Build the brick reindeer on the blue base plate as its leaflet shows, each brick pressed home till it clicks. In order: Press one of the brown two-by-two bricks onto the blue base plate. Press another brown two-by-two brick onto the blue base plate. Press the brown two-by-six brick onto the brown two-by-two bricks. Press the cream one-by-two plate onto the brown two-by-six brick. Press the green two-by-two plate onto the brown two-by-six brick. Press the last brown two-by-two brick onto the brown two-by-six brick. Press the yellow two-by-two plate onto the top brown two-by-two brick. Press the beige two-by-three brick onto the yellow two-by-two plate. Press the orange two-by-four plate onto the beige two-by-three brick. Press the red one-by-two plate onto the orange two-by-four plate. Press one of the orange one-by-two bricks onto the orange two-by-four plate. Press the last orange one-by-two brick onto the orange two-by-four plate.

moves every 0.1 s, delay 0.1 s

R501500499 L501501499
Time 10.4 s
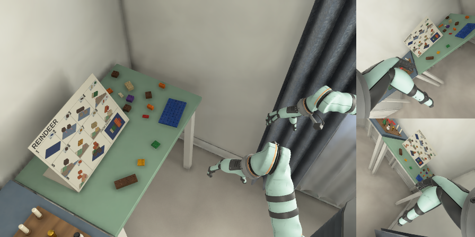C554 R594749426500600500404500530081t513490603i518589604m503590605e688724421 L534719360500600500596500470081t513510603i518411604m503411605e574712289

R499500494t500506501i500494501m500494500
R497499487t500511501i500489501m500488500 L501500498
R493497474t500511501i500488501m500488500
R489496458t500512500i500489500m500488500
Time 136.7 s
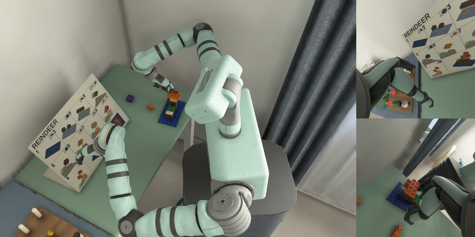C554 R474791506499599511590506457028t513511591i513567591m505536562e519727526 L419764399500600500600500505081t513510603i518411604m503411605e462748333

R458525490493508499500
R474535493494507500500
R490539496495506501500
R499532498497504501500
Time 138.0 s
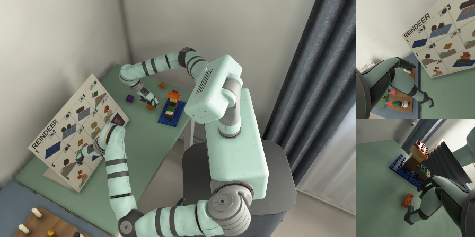C554 R462817503501600500584499446028t513511591i513567591m505536562e509753517 L419764399500600500600500505081t513510603i518411604m503411605e462748333

R501509499
R501503499
hold
hold
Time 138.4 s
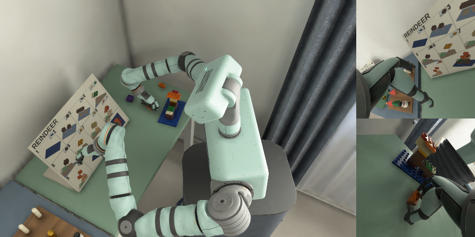C554 R462820503501600500584499446028t513511591i513567591m505536562e509755516 L419764399500600500600500505081t513510603i518411604m503411605e462748333

Rt501505500i501495500
hold
Ri501495500
Rt500503500i500495500
Rt500502500i500495500
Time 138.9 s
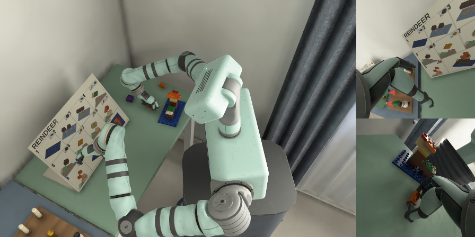C554 R462820503501600500584499446021t514516591i514562591m505536562e509755516 L419764399500600500600500505081t513510603i518411604m503411605e462748333

Ri500495500
Ri500498500
Rt500502499i500497499
Rt500507498i501493497m500500498
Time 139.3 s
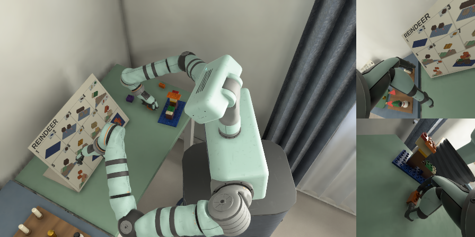C554 R462820503501600500584499446018t513517591i514558592m505536562e509755516 L419764399500600500600500505081t513510603i518411604m503411605e462748333

Rt501510497i502490495m500500497
hold
Rt501512496i502488495m500500497
hold
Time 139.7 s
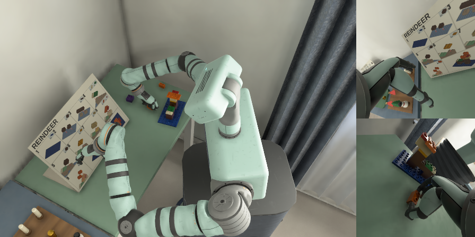C554 R462820503501600500584499446016t514518591i514558591m505536559e509755516 L419764399500600500600500505081t513510603i518411604m503411605e462748333

Rm500500497
hold
R501496499
R502489499i502487495m500500498
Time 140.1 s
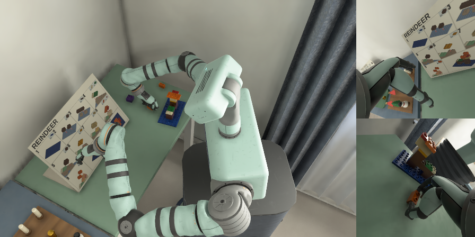C554 R462819503501600500584499446016t514519591i514558591m505536556e509754516 L419764399500600500600500505081t513510603i518411604m503411605e462748333

R504480500500505500500
R507473501500515500500
R511472501500523500500m500501498e521476514
R514475501500528500500e527478513
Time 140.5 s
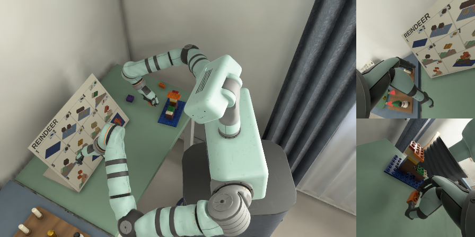C554 R465809503500600500572500430016t514519591i514558592m505537554e515746521 L419764399500600500600500505081t513510603i518411604m503411605e462748333

R516478501500530500500
R519480501500531500500
R520481501499531500500
R521481502499531500500
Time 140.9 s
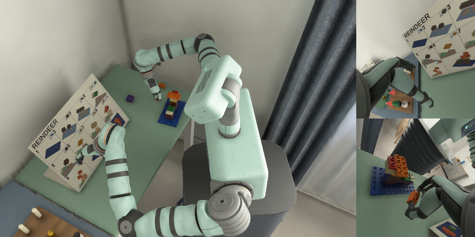C554 R472799504500600501533501406017t514519591i514558592m505538553e531734526 L419764399500600500600500505081t513510603i518411604m503411605e462748333

R521482502499531500500e544485500
R521483502500531499500
R521486502500530499500
R520490502500527500500
